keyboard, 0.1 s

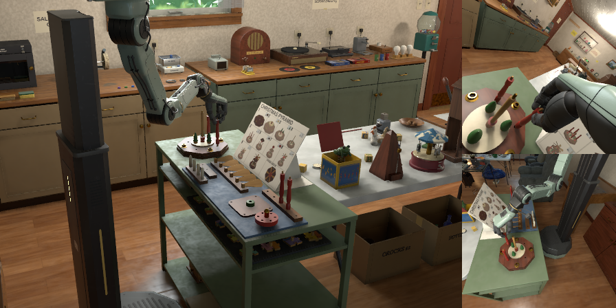R -63 806 2391, 8 100 4, 70 -8 71, 7, tips 19 43 148, 31 68 149, 8 70 149, -14 52 67. Base. Camera 1772, 0 38 92, 100 -1 0

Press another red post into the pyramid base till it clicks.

> f3 x7
